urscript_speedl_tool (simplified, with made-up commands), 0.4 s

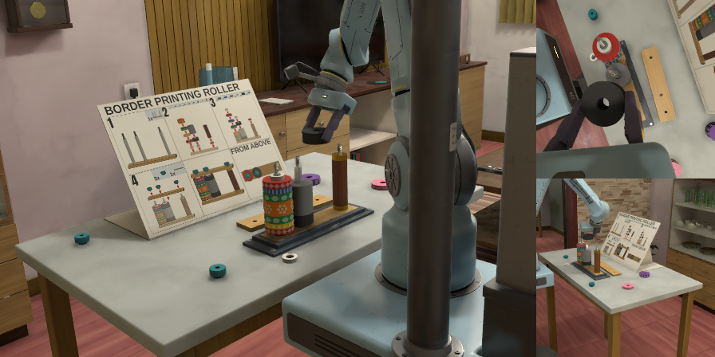R 70 280 1226, -48 82 -31, -55 -1 83, 55. Base. Camera 489, -2 30 96, 100 5 0

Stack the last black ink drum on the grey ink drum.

speedl(in_tool([0.040, 0.006, 0.031, 0.00, 0.00, 0.00]), a=5)
rq_move(78)
set_base([0.000, 0.000, 0.000])
